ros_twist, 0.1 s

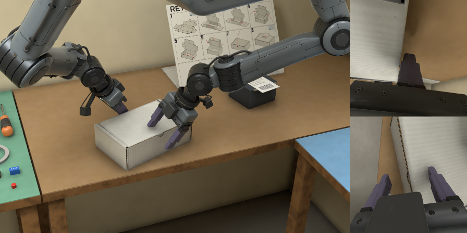R 210 -8 76, 34 36 -87, 92 4 38, 75. L 380 12 69, 7 -53 -85, 100 5 5, 0. Base. Camera -816 736 917, 67 -52 -53, -60 -80 2

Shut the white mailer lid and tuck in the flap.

right_twist: {linear: {x: 0.000, y: 0.000, z: -0.004}, angular: {x: 0.00, y: 0.00, z: 0.00}}
right_gripper: {position: 0.075}
left_twist: {linear: {x: 0.000, y: 0.000, z: 0.000}, angular: {x: 0.00, y: 0.00, z: 0.00}}
left_gripper: {position: 0.000}
cmd_vel: {linear: {x: 0.000, y: 0.000}, angular: {z: 0.00}}
